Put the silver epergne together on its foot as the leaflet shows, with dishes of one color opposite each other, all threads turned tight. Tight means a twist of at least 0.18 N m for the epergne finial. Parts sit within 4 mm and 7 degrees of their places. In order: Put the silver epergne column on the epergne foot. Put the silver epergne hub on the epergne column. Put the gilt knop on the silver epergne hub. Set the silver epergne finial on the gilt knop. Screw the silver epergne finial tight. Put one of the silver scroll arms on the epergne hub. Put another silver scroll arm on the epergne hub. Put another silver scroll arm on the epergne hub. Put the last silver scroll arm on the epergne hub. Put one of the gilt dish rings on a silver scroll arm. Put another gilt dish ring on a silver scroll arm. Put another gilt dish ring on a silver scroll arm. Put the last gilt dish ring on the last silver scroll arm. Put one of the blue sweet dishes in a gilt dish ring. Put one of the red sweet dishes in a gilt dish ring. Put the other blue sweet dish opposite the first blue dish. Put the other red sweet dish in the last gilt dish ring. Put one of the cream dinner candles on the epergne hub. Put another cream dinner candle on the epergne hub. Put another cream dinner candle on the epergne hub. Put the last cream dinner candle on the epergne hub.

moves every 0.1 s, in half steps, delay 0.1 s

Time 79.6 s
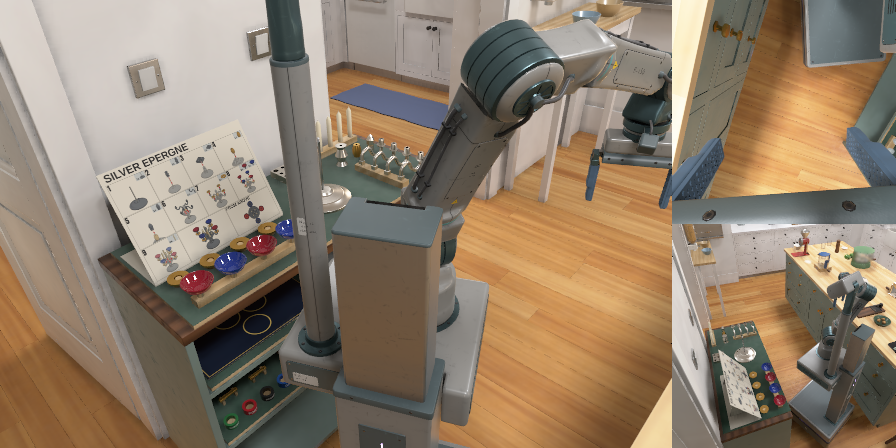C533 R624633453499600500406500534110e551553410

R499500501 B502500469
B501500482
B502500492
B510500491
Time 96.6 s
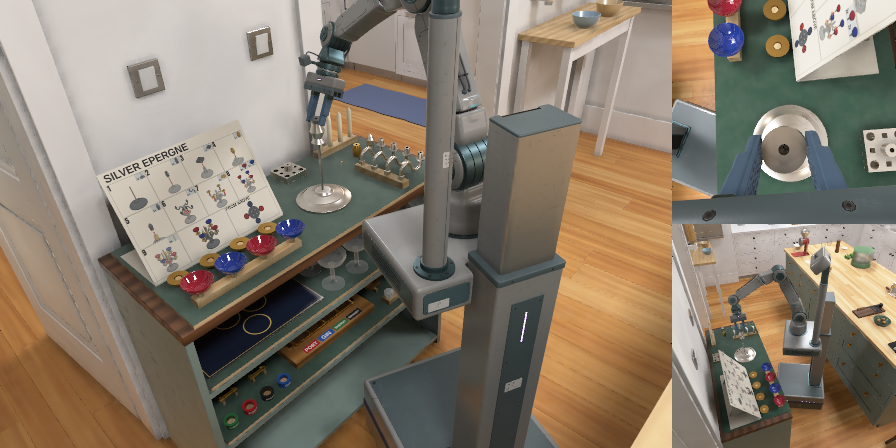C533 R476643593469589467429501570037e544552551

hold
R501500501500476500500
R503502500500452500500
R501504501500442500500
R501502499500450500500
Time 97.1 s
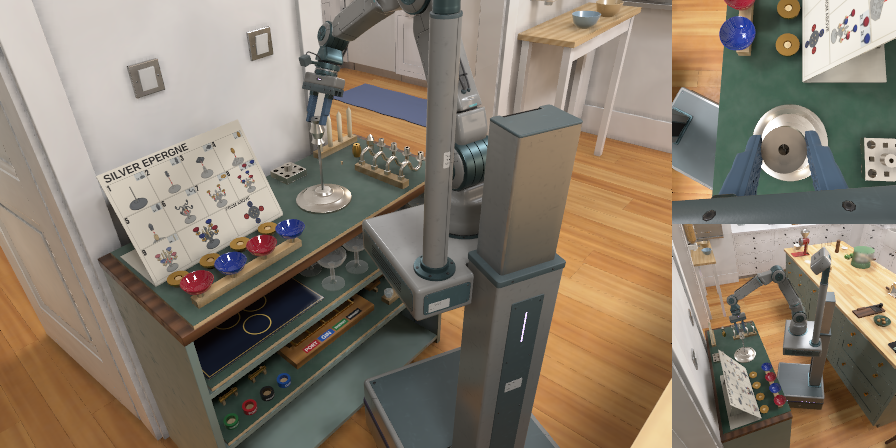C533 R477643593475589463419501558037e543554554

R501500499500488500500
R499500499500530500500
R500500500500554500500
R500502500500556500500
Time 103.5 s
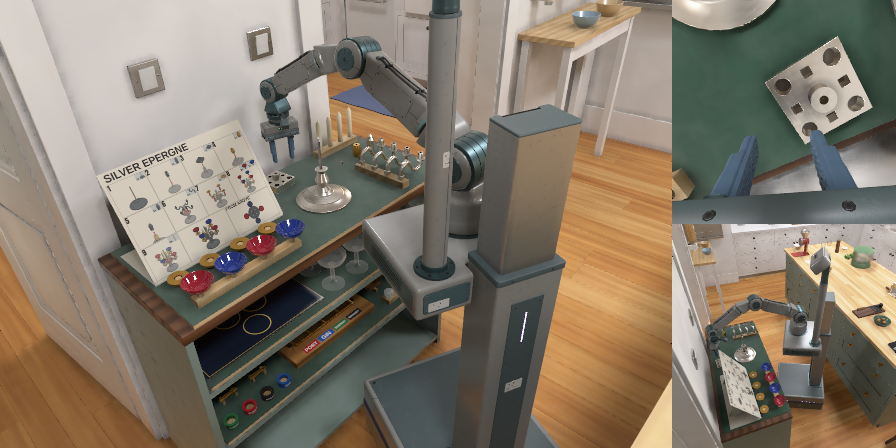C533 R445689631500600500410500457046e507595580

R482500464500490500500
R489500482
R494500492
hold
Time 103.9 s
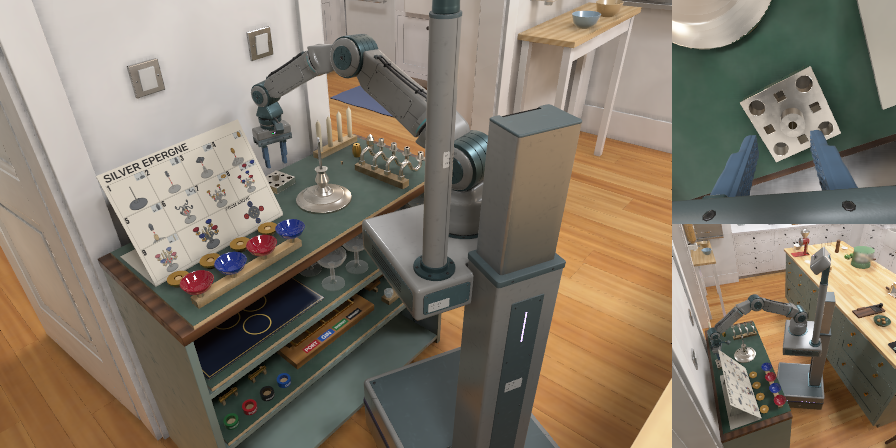C533 R440688623501600500413500450046e505593576

hold
R497510494
R494522489500502500500
R495538490
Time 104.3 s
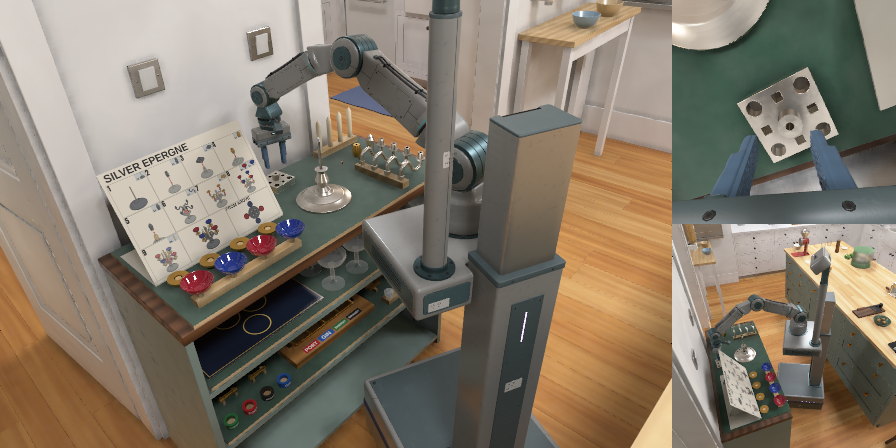C533 R439690622500600500413500451046e504594576

R497544494
R500542497
R500534500
R500520500
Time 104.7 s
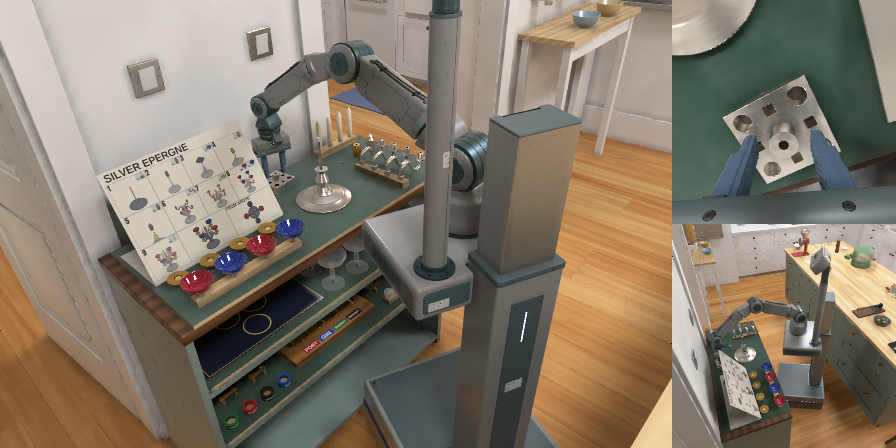C533 R439698621501600500413500451046e502598577

hold
hold
R501498499500500500460
R501498501500500500460
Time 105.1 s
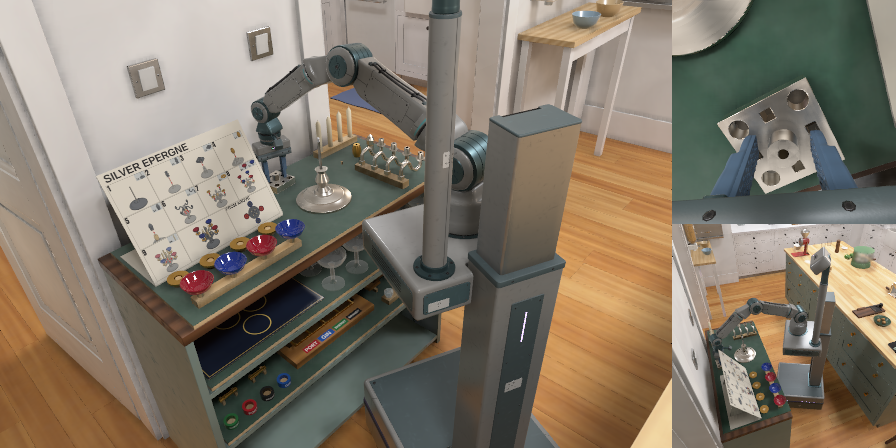C533 R439700621501600500413500451046e502598577

R501500501500500500472
hold
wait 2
R500478500
R501454499
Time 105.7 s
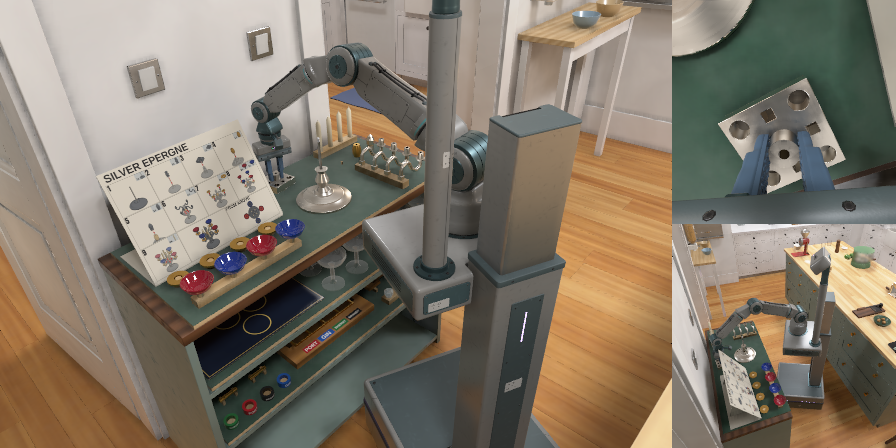C533 R439700621501600500413500451024e502598577

R510422493
R521402487500502500500
R529390481500504500500
R533390479500506500500
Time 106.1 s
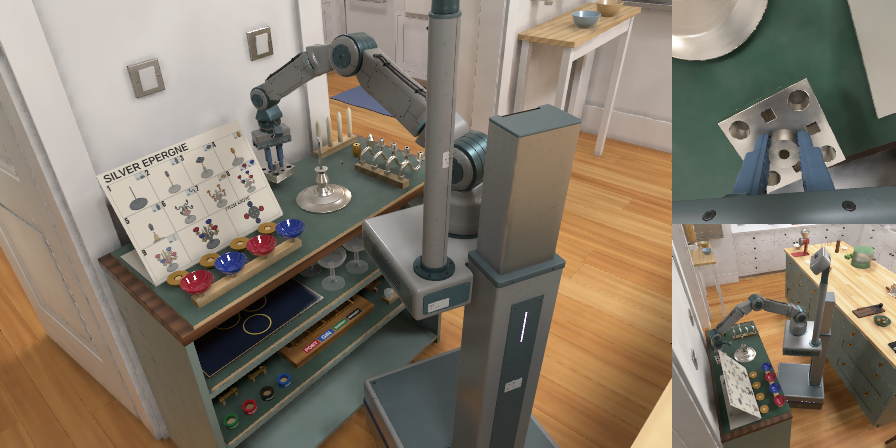C533 R441684619501600500412500452024e508586573

R533392479
R533392479500504500500
R535394478500504500500
R539396473500504500500
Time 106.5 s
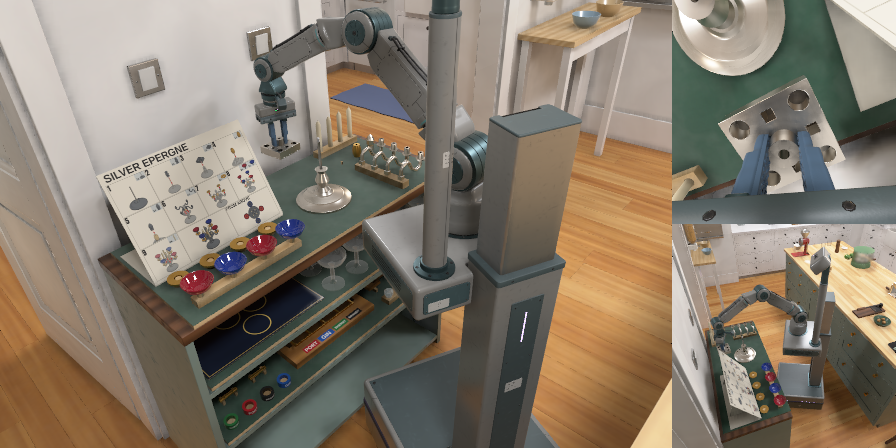C533 R447665615500600500411500455024e514575567

R550404467500504500500
R561418458500506500500
R577444449500506500500
R586466443500504500500
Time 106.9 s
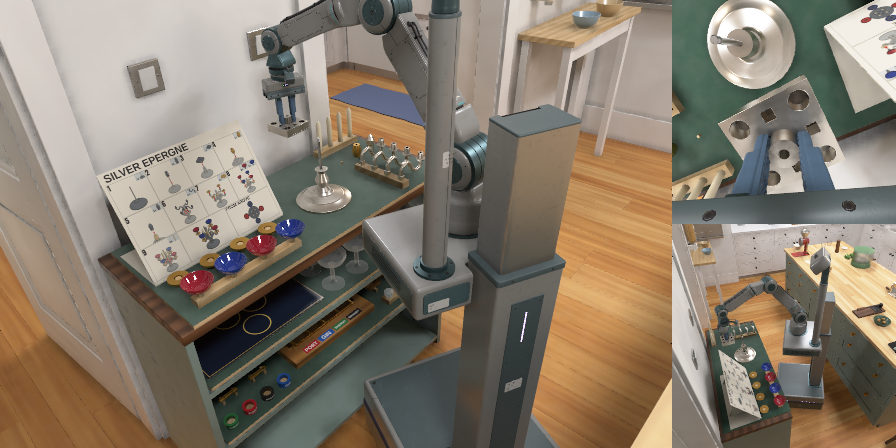C533 R457646609500600500409500458024e525562558

R590486442500504500500
R583498443499504499500
R557518463
R525532485
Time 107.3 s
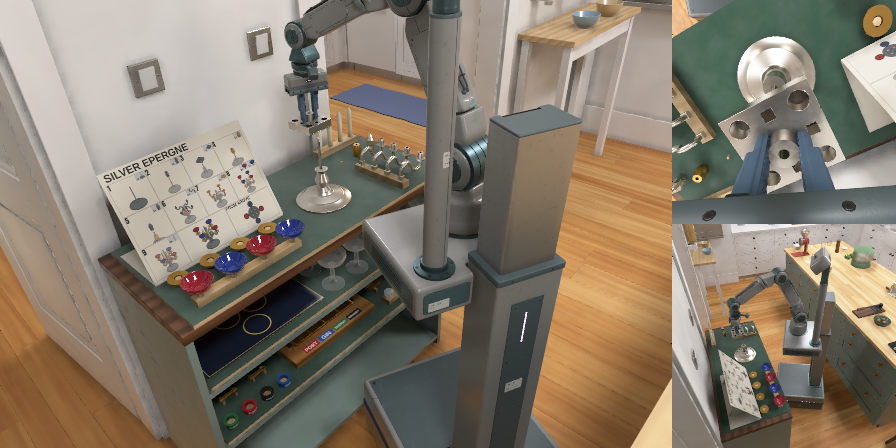C533 R474642597500600500408500461024e539551546

R504528498
hold
hold
hold
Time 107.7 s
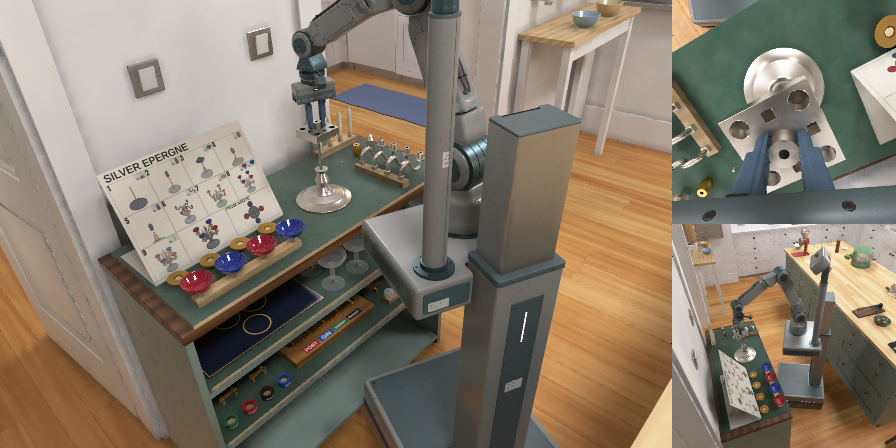C533 R477647595501600500408500461024e540551545

hold
R500502500
R501506499501502501500
R501510499
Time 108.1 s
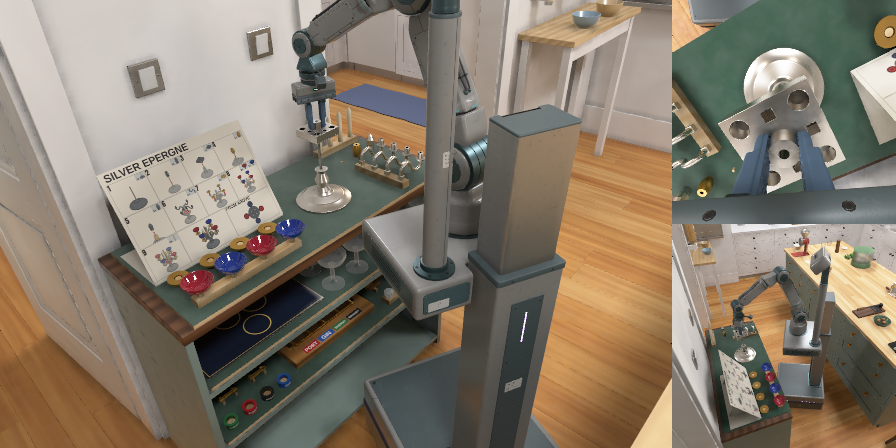C533 R477647595500600500408500461024e540551545

R501510499
R500512500
R500510500
R500510500
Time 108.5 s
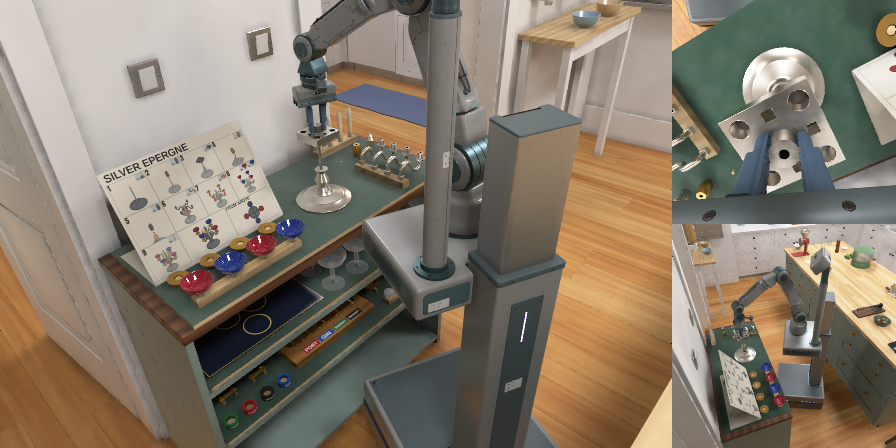C533 R477650595500600500408500462024e539551546

R500508500500504500500
R501508501500534500500
R500506500500570500500
R501504499500594500500
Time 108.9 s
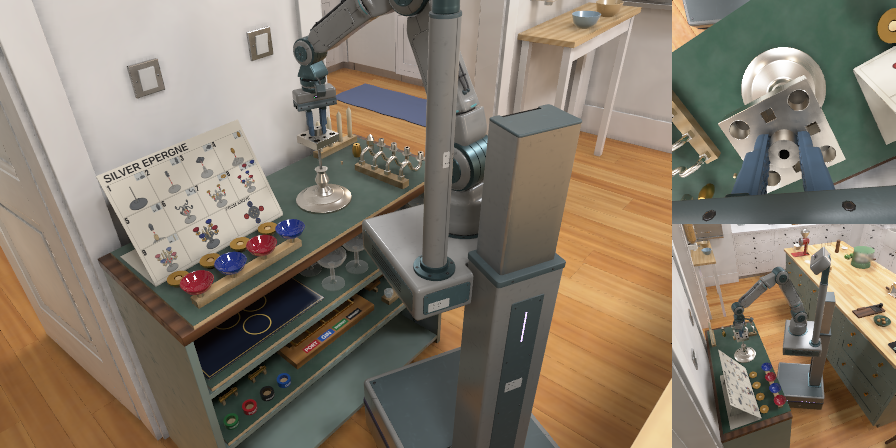C533 R477652595500600500403500476024e538552546

R501504499500594500500
R501504501500564500500
R500508500
R500510500
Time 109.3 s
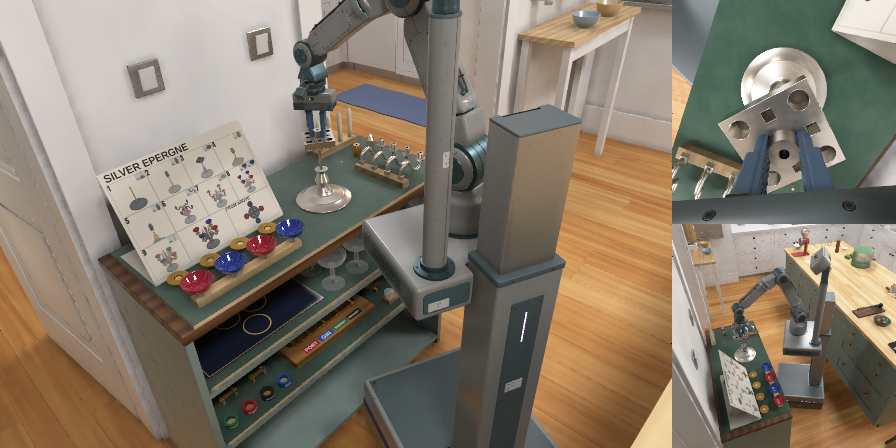C533 R477653595500600500404500527024e536552544

R500510500500500500500
R500510500
R501510499
R501510499
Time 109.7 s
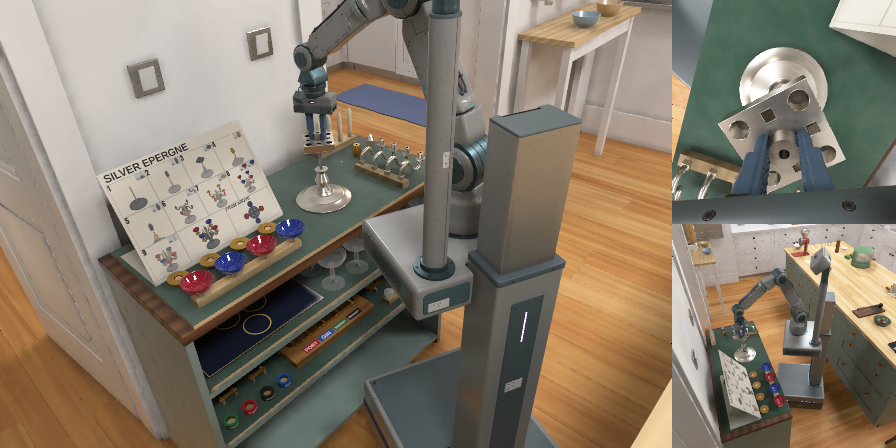C533 R477656595501600500404500530024e535552545

R500508500500476500500
R500506500500438500500
R501506501500410500500
R501504501500402500500
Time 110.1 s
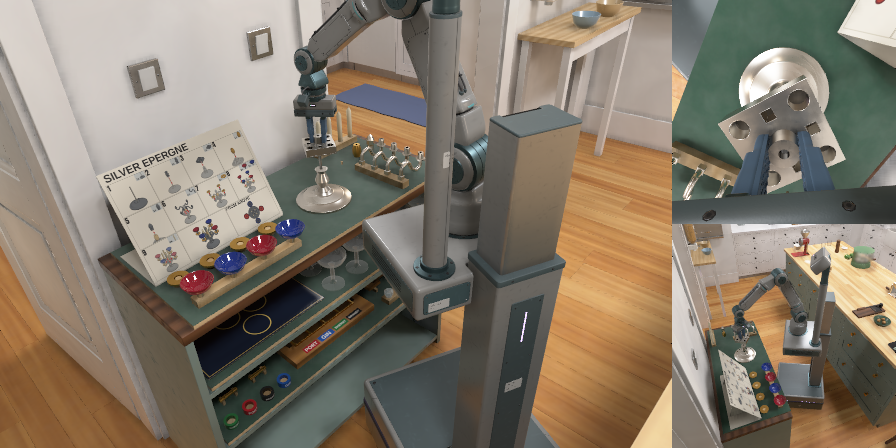C533 R477658594500600500401500511024e535553547

R501502499500426500500e513502518
R500500500500464500500
hold
hold
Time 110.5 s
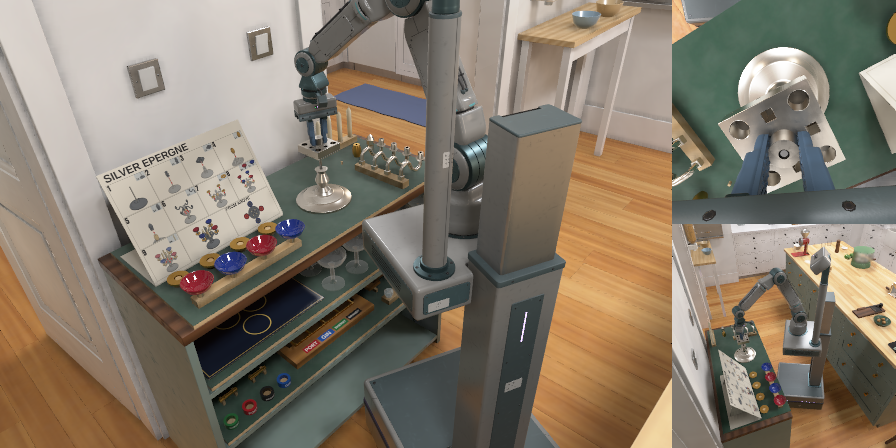C533 R477659595500600500408500462024e537553550

R501500499
R503518500
R503540500
R500560500
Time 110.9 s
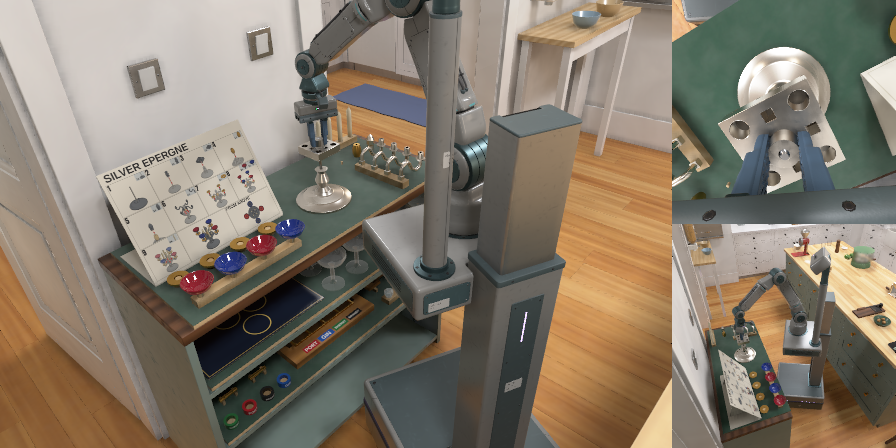C533 R478661595500600500408500462024e537554550

R500562500
R501550499
R501530499
R500512500
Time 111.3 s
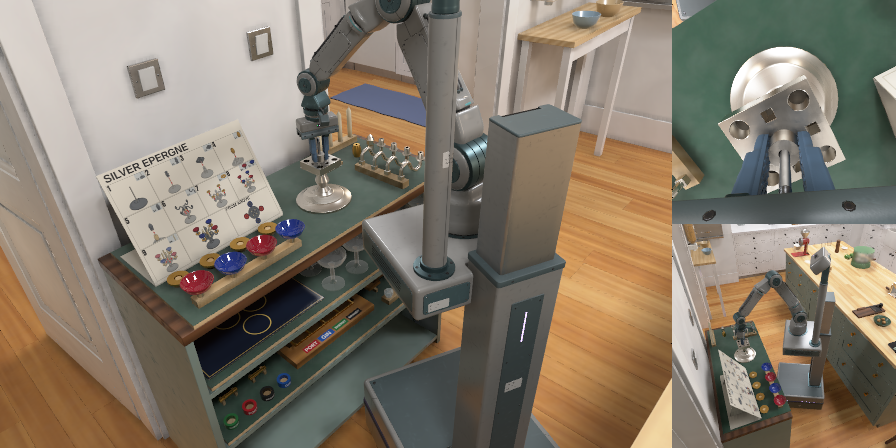C533 R478673594500600500408500462024e533557555

hold
hold
R500498500
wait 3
R500500500500500500522
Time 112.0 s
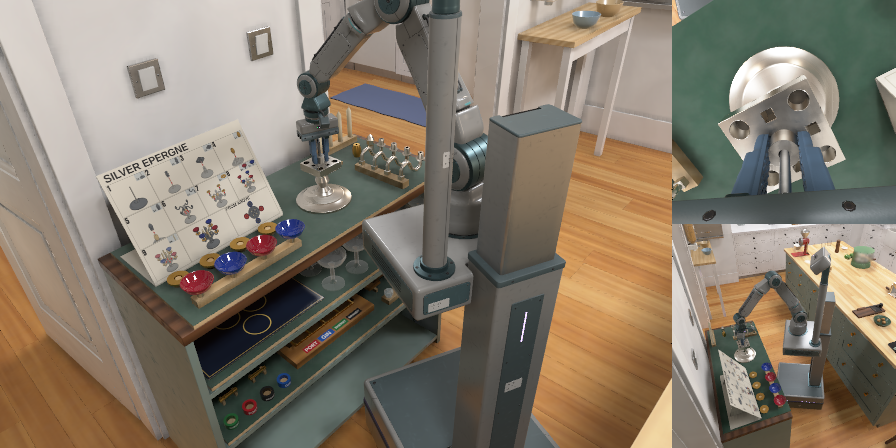C533 R478673595500600500408500462024e532558555

hold
hold
hold
R500492500
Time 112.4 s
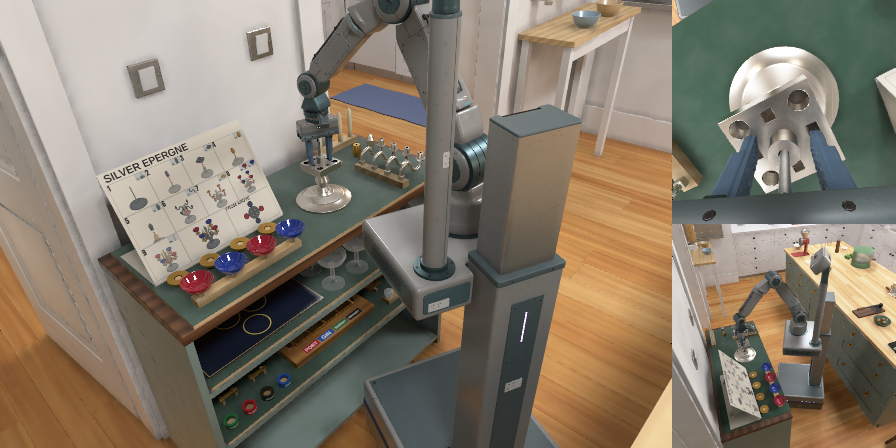C533 R477673595500600500408500462046e532558555

R500476500
R502452504
R501428514500498500500
R500428535500496500500
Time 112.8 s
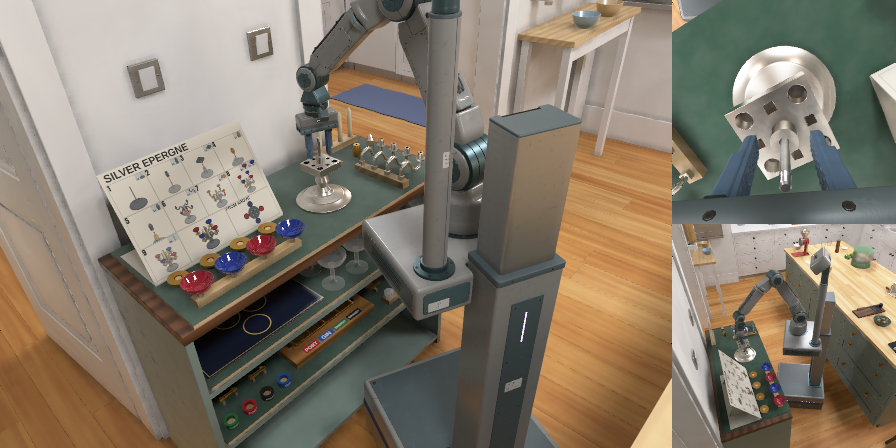C533 R478667595500600500408500462046e534556554

R500464568500490500500
R501508593500486500500
R502536603500484500500
R505544600500486500503
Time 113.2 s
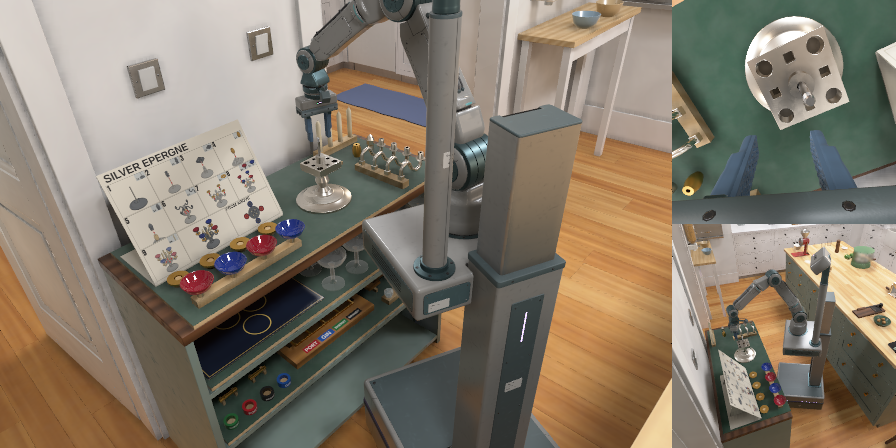C533 R478662609500600500411500455046e535557557

R513546597500486500500
R521546598500486500500
R529546595500486500500
R534546592500486500500
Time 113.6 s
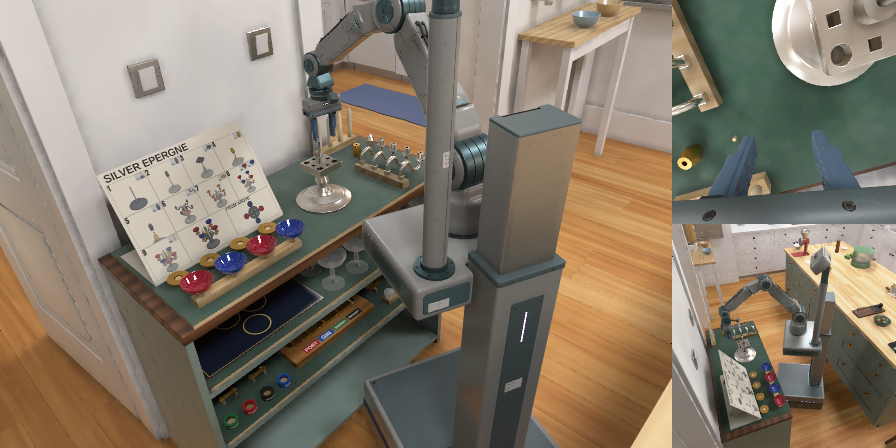C533 R481671629500600499416500446049e532567572

R541546588501486501500
R548546586501486501500
R555544582501486501500
R561544578501486499500
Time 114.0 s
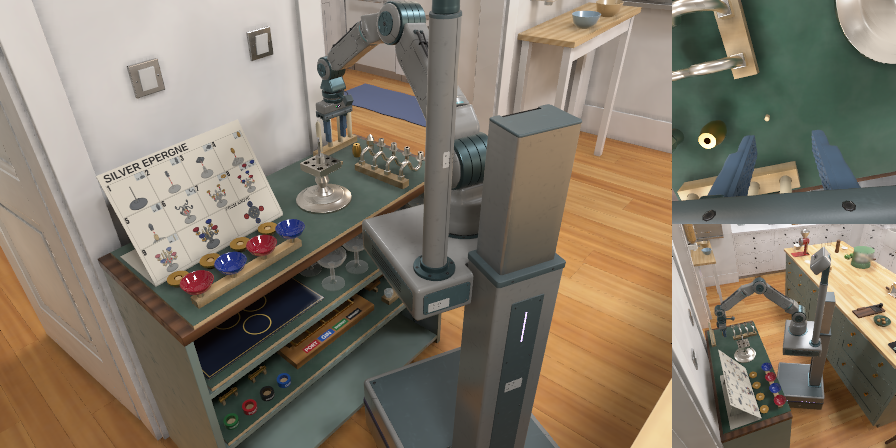C533 R490680647500600499422499438049e534577584

R564544576501486499500
R558540567500486500500
R547530552500490500500
R531520534501494501500
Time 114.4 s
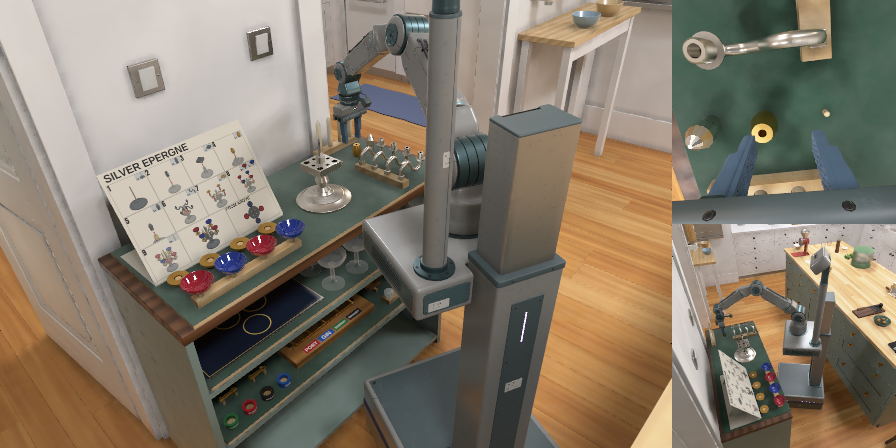C533 R502689662500600499428499430049e539587594

R515508516
R504502504
hold
hold
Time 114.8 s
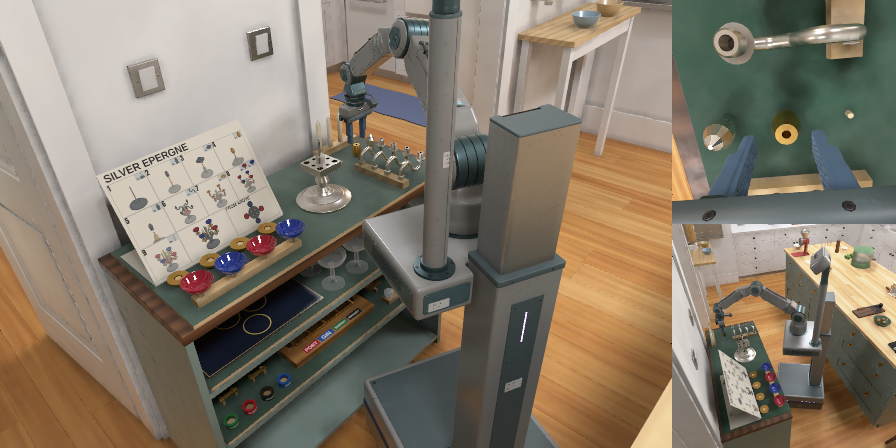C533 R505691665500600499430499429049e542590597

hold
R500514500
R499528499
R500542497
R500548497
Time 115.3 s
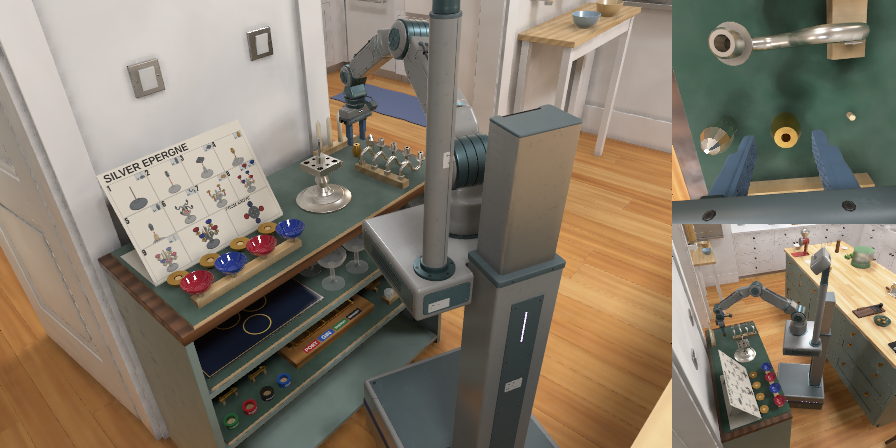C533 R505693665500600500429500429049e541592597

R500546497
R499536499501498499500
R499520499
R500508500
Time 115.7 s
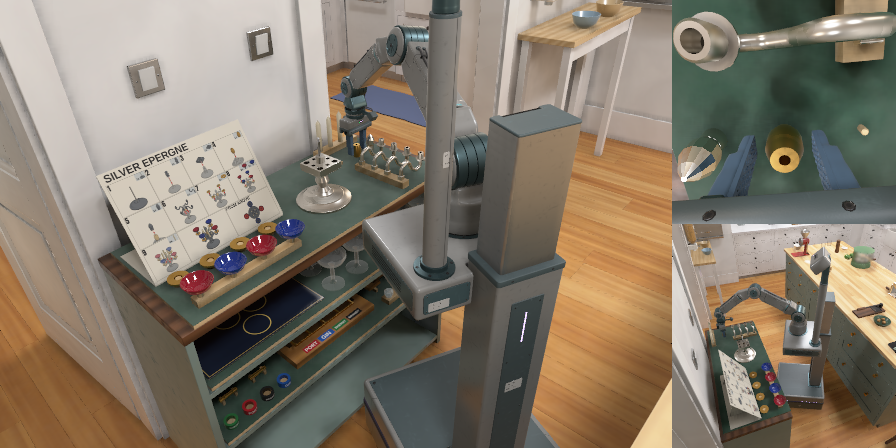C533 R505703664501600500430500429049e539596599

hold
R503500500500500500460
R500498500500500500460
R500498500500500500466
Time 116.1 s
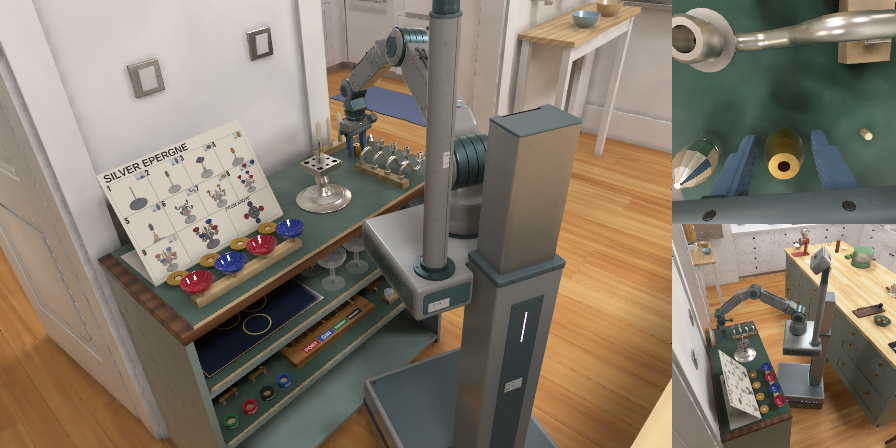C533 R505703664501600500430500429034e540596599

hold
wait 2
R500480500
R497456494
R489434474
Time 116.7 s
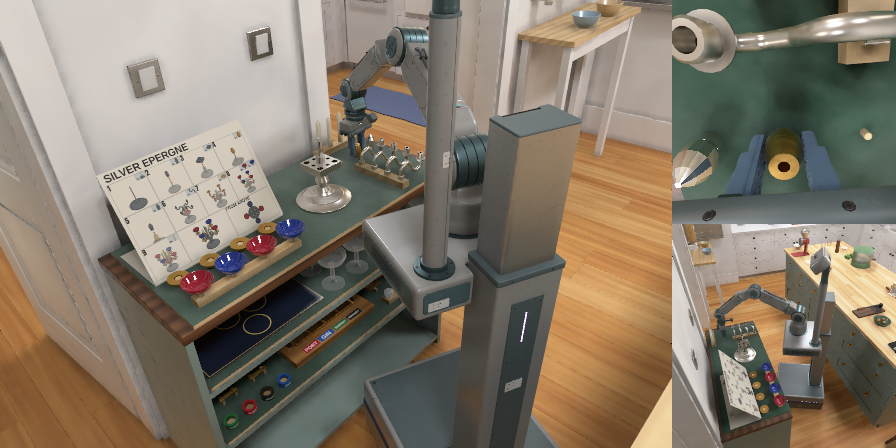C533 R505702664501600500430500429031e540596599

R481426447
R473426429
R470432418
R467438412
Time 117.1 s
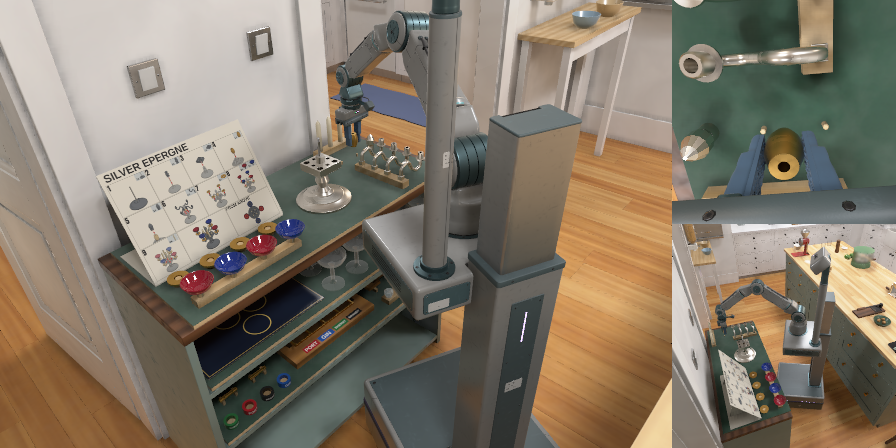C533 R502688655501600501430501429031e540583591

R466440411
R466438411
R469438413
R469438413
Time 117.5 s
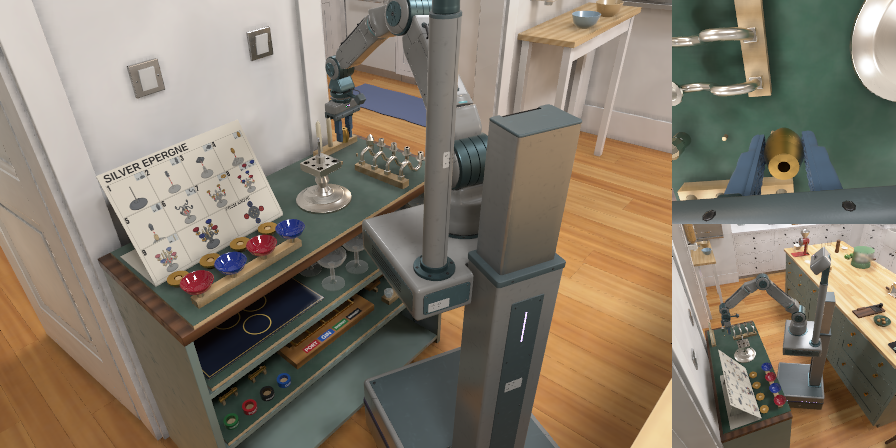C533 R494676638501600500430501429031e539570578

R467438412
R464438412
R466438413
R469440413500502500500
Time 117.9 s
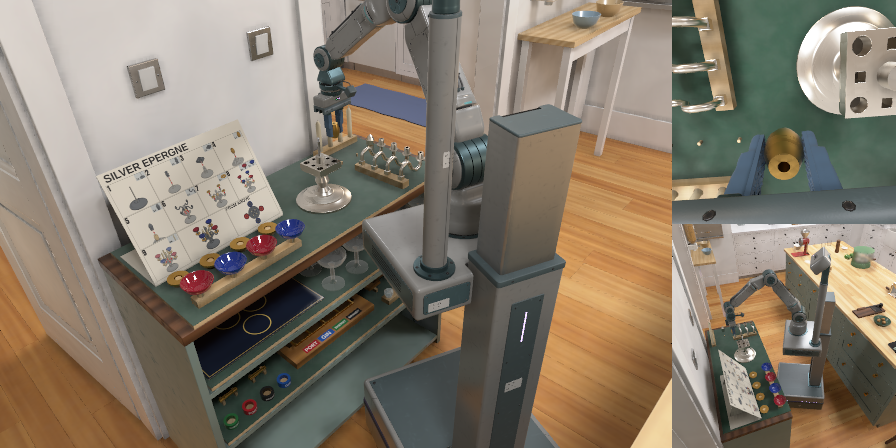C533 R487663620501600500430501429031e539560564

R469440413
R467440415
R469448422
R480480446
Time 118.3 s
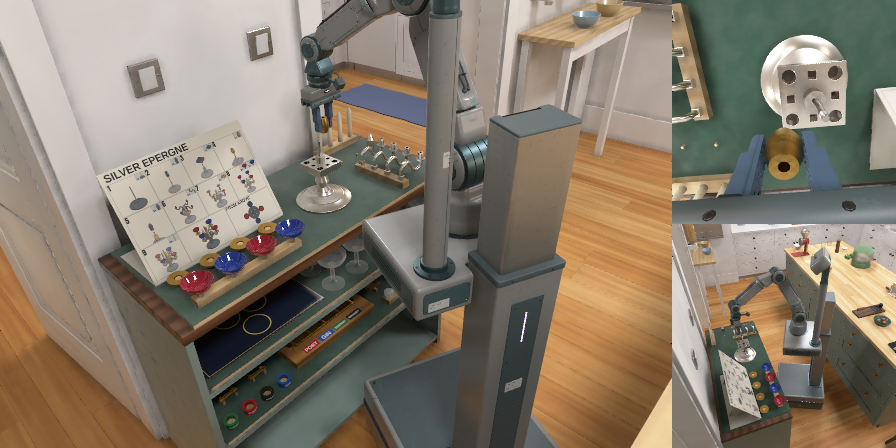C533 R481651602500600501429501429031e541553552

R489512471
R495520490
hold
R501500499
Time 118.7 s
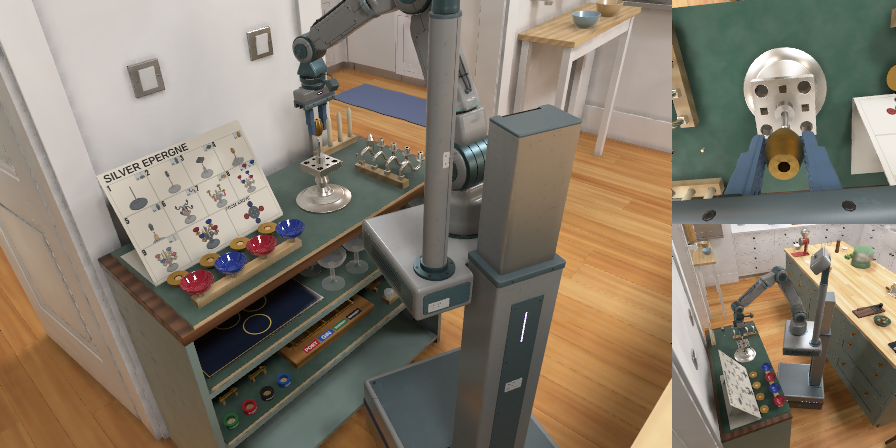C533 R477650595501600500429501429031e541552548

R501500501
hold
hold
R500502500
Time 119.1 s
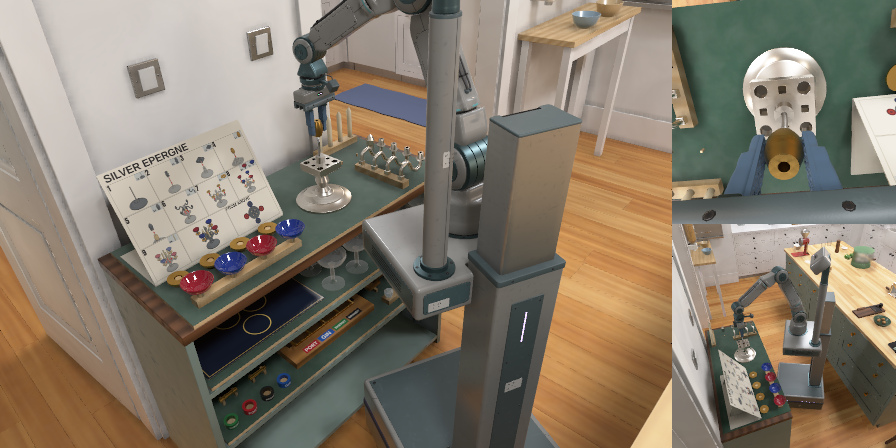C533 R477650595501600501429501429031e541552548

R500506500
R501510499
R501512499
R500512500
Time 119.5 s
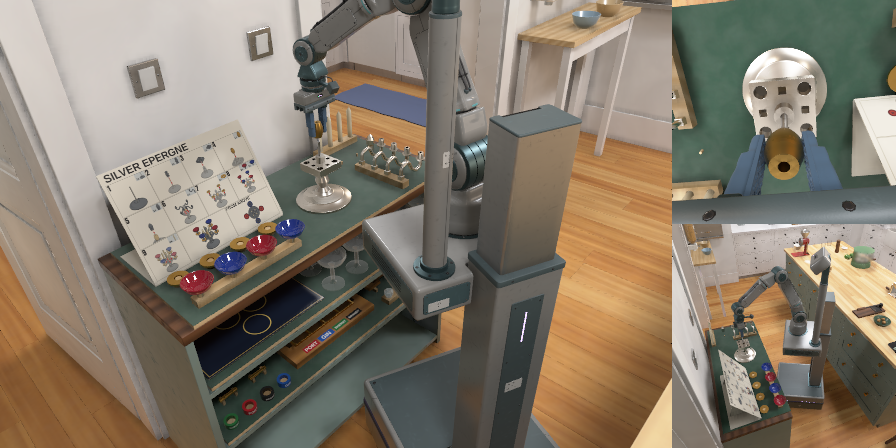C533 R478652594501600501429501429031e540552549

R500512500
R500512500
R500510500
R501510501500518500500
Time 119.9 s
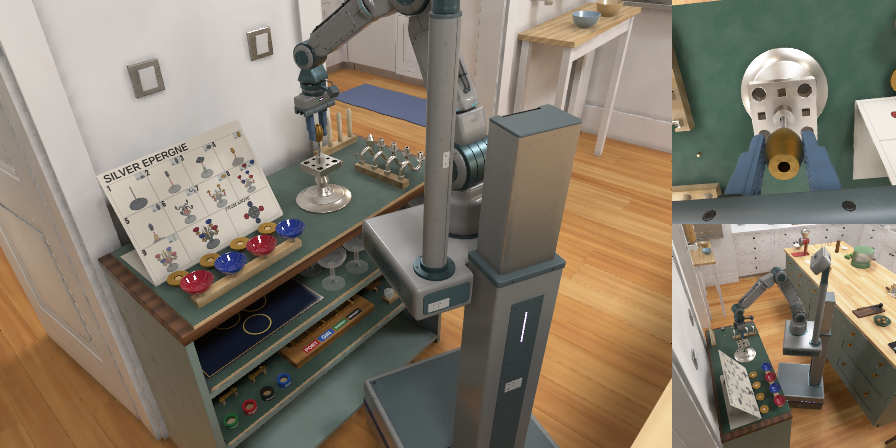C533 R477654594501600500429501429031e540552549

R500508500500554500500
R500506500500584500500
R500504500500596500500
R500506500500580500500
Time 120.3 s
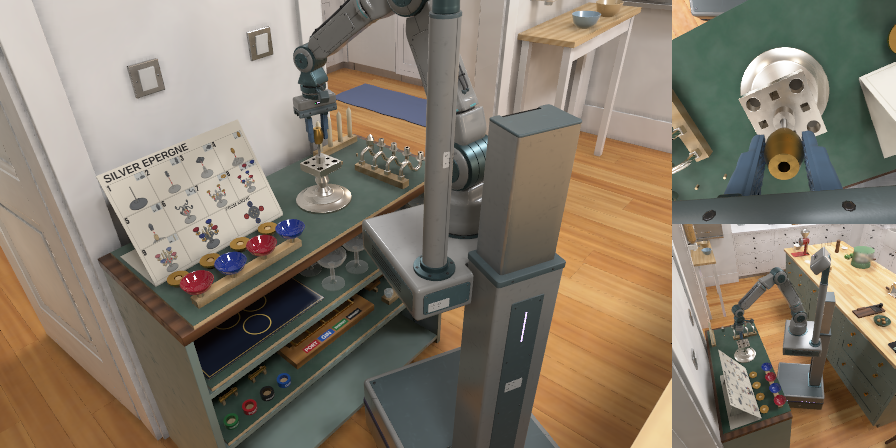C533 R477656595501600500407501463031e538553549

R500508500500544500500e499502501
R501510499e502502507
R500510500501502501500
R500512500
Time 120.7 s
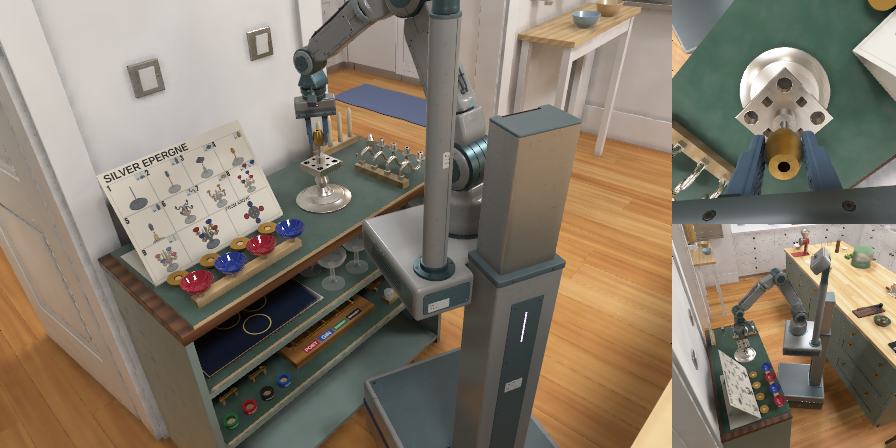C533 R477658595501600501400501491031e537553549

R500512500500500500500
R500512500
R500512500
R501512499
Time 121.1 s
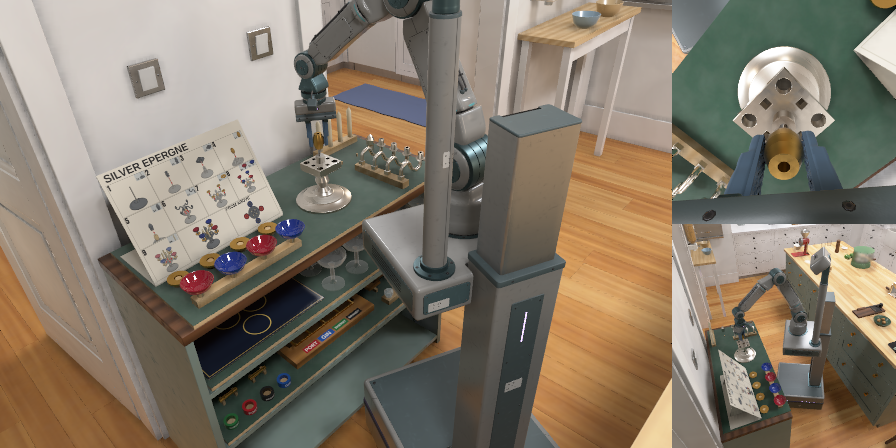C533 R477660595501600500400501491031e536554550

R501510499
R500510500500486500500
R500510500500450500500
R501508501500418500500
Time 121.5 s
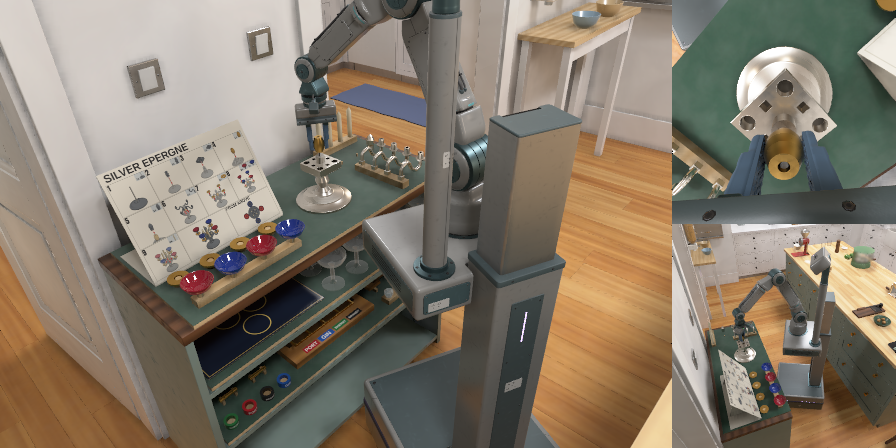C533 R477663594501600501401501484031e535554551

R501504501500404500500
R500504500500416500500
R500508500500452500500
R500510500500484500500
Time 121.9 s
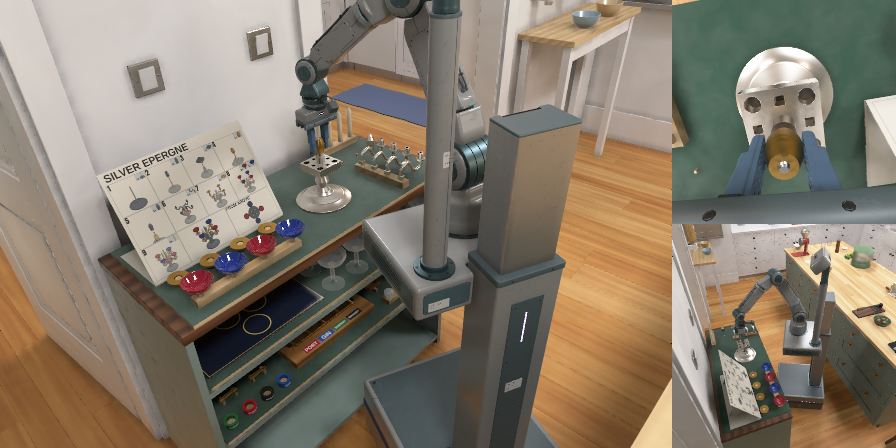C533 R478664595500600501428501431031e537555554

R500510500500498500500
R501510499
hold
hold
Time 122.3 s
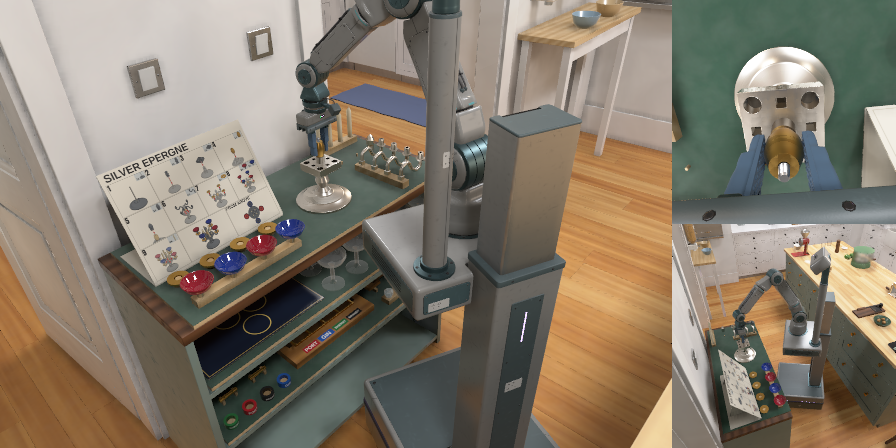C533 R477666594500600501429501429031e537556555

R500502500
hold
R500502500500500500517
hold
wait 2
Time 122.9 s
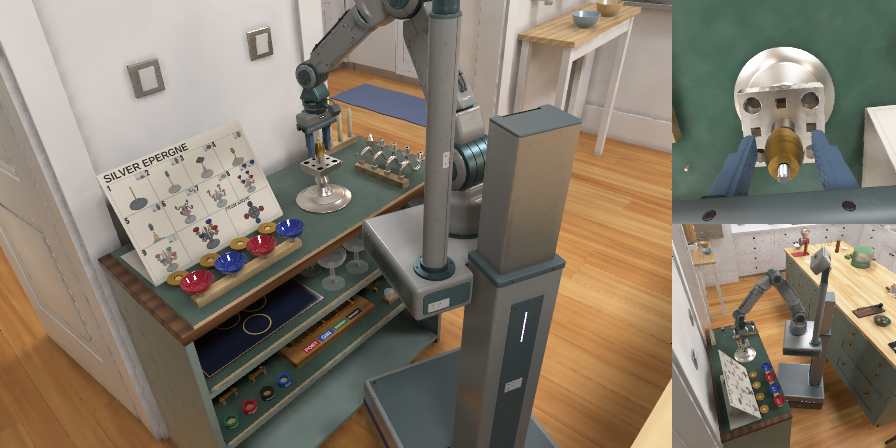C533 R477667594500600501429501429048e537556555

R500496500
R500478500
R499458504500498500500
R484444526500490500500
R471446552500480500497
